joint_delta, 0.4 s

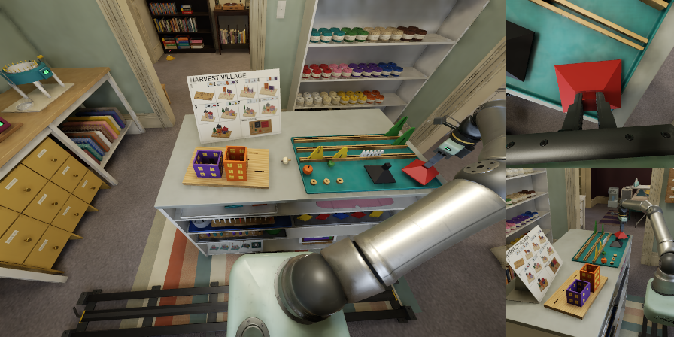R joints 72 56 40 50 -32 83 -71, 417 -568 81, 0 1 -100, 48 -88 0, 17. Torso joints 484. Base. Head -2 51. Camera 9 147 589, 62 -2 -78, -3 -100 0

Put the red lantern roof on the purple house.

R508414519553529535544483 B500500500
